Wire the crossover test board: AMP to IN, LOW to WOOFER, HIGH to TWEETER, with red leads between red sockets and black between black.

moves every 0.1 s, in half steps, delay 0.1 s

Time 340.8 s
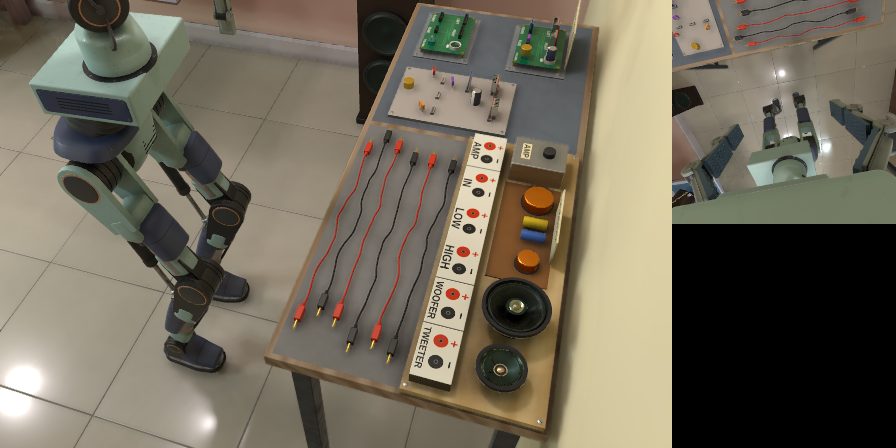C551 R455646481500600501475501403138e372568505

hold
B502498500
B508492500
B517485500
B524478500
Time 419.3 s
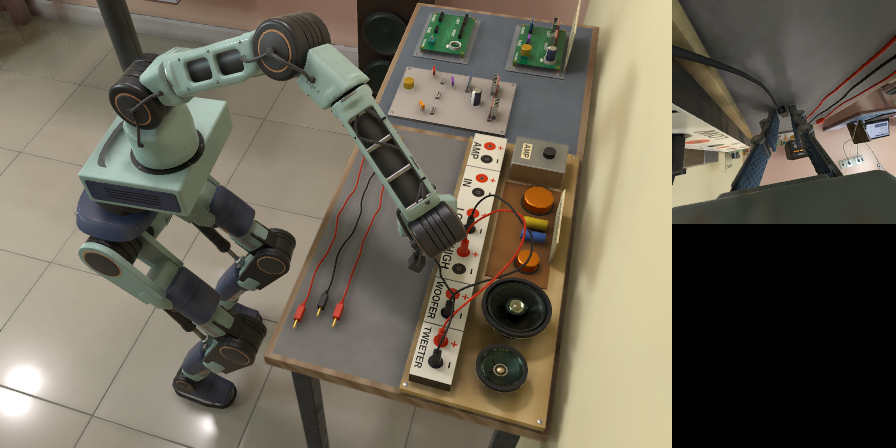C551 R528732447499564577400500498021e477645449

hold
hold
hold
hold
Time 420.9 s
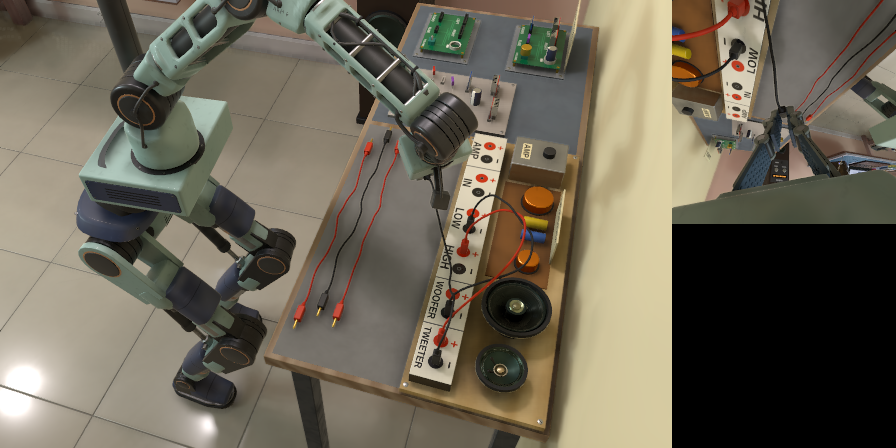C551 R530701439502585552406519473011e465624460

R505416456472482481500
R505420454474482481500
R502430447474480481500
R500440437474480481500
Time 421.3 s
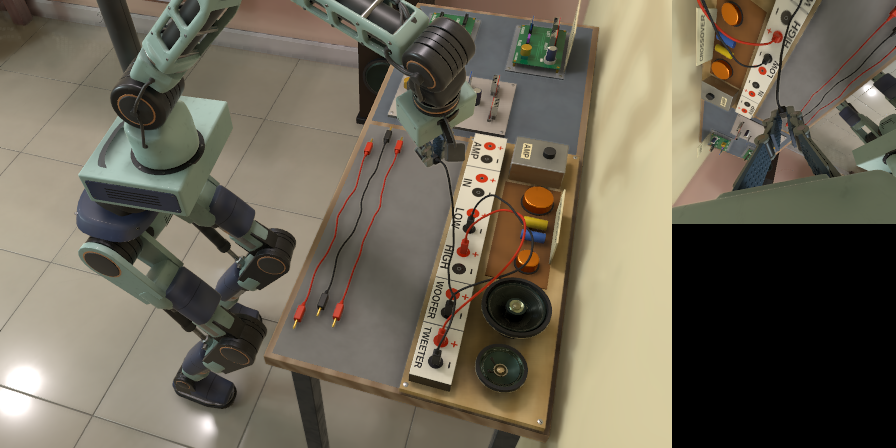C551 R531682430509594534414524455011e458618463

R497460430474482481500
R499488422472482481500e483486502
R501522428472482481500e484486511
R511554446473480480500
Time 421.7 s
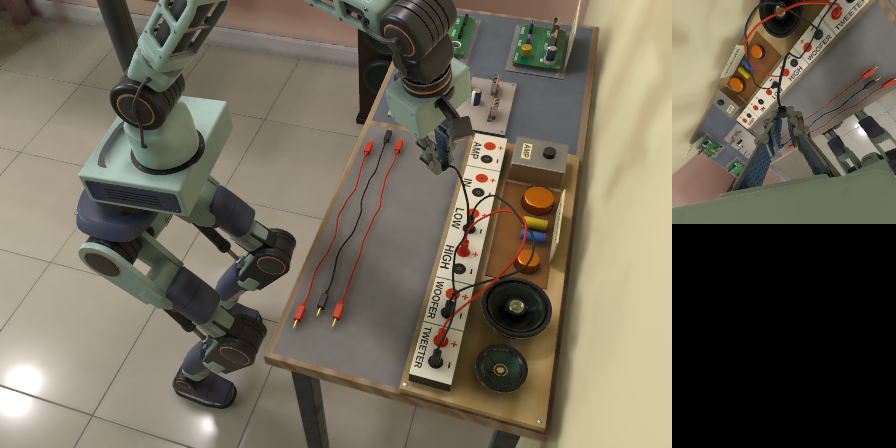C551 R530673414519597517426526438011e454615462

R516574465473480480500
R519584484472482481500
R521586496472482481500
R522588501472482481500
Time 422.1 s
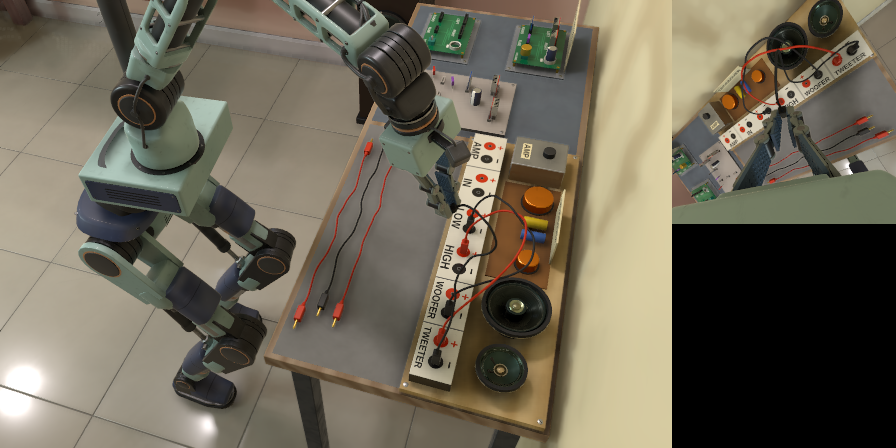C551 R534687405532595501440522423011e449611466

R522582501473482480500
R519576502473480480500
R513562502473480480500
R505552504473480480500
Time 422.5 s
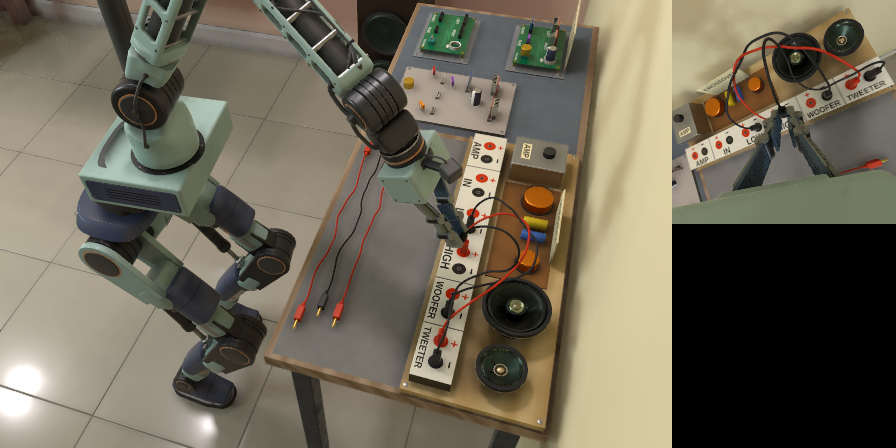C551 R538705405547587488455512412011e446609468

R499540504476484482500
R496526505484488488500
R495516504490492493500
hold
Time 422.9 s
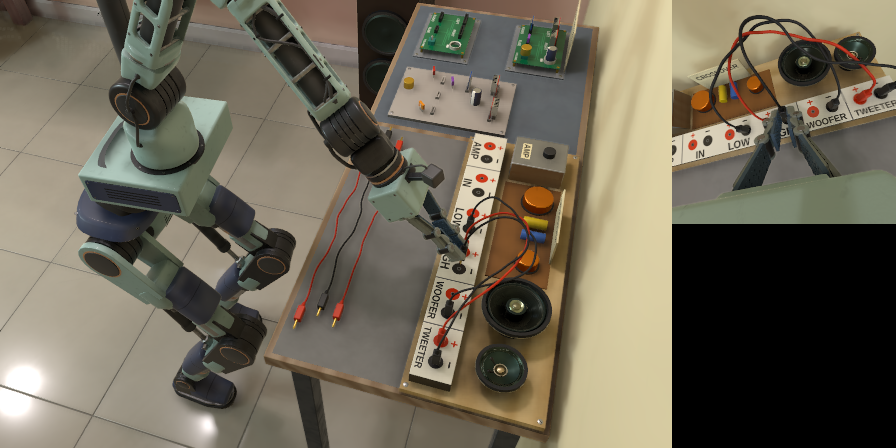C551 R539714405560578480467501406011e441608462

hold
hold
hold
hold
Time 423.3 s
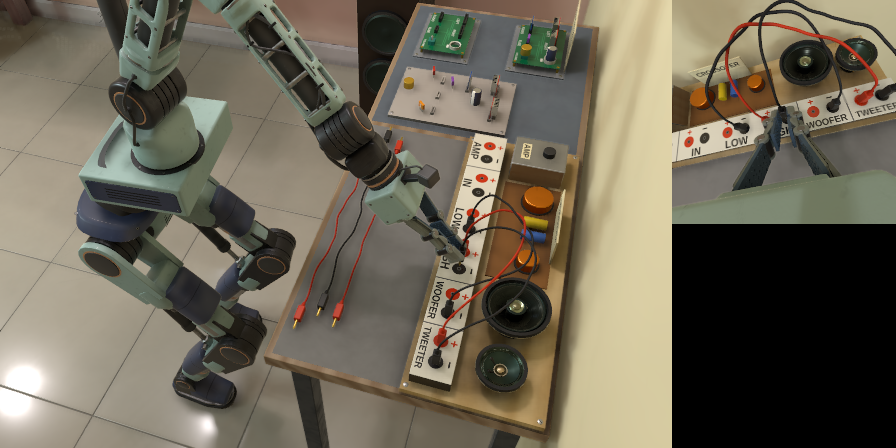C551 R539715406561576480468500405011e439607460

R500506500
R500512500
R500514500
R500512500
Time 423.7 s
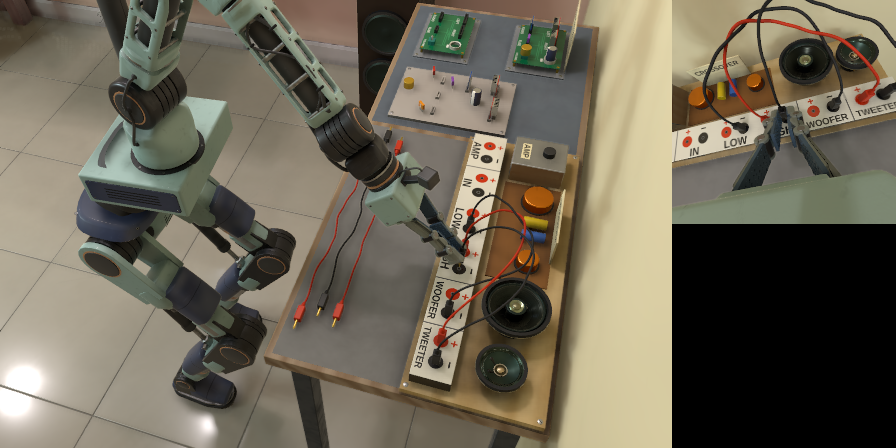C551 R539716406561576479468500405011e440608459

R500514500
R498514499
R499510502
R499508502500500503500
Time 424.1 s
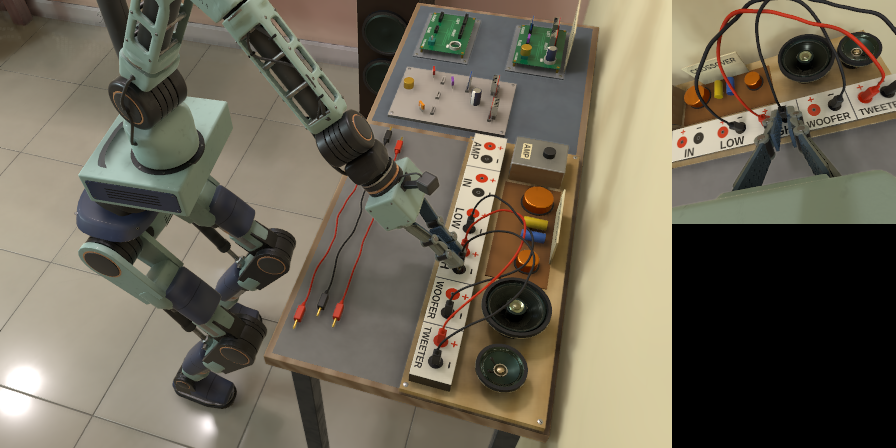C551 R539719405562576479468500405011e440609457

hold
hold
R499516502
R499524502e507506488
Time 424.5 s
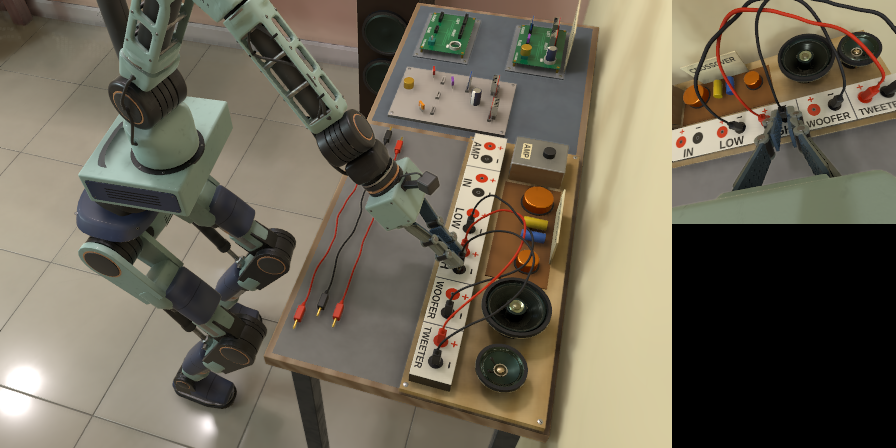C551 R539719406561576479468500405011e440609457

R497530500e504508481
R495532504e499508474
R493540502e500512467
R490546503e499514464
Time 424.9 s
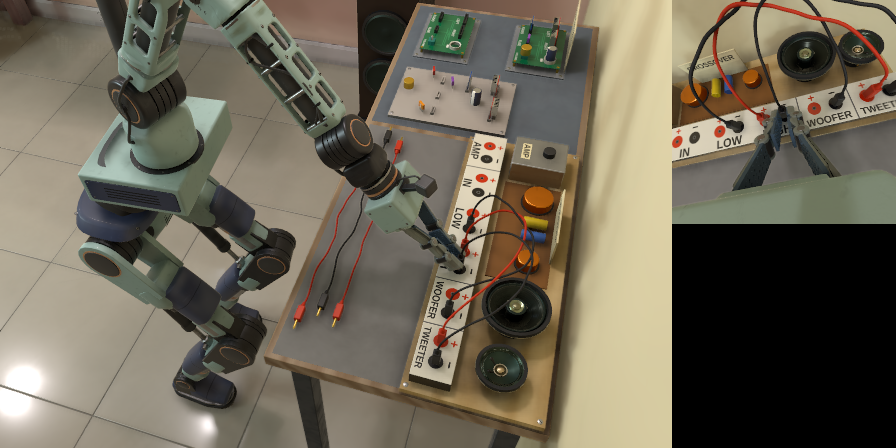C551 R539721406562575478468499405011e439609453

R490544503e504512475
R490538503e510510490
R495528504e522504517
R499514502e530498537
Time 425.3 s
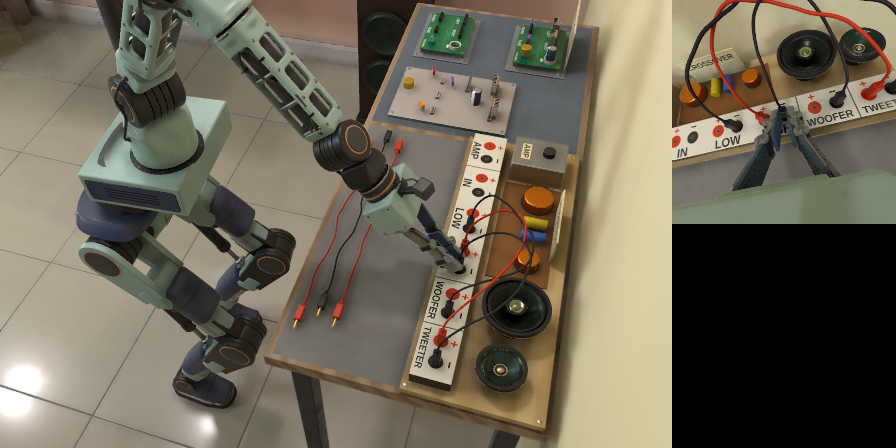C551 R539722406563574479468500405011e437610448

R499506502e527498538
R500500500e517498528
R499498502e508498513
Re504498508
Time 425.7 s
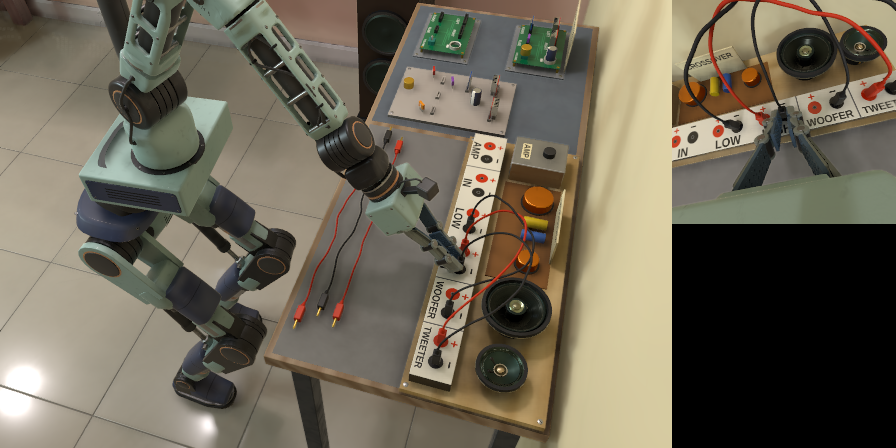C551 R539722405561576479468500405011e441610455

hold
hold
R499498502500500500510
R499498502500500500509
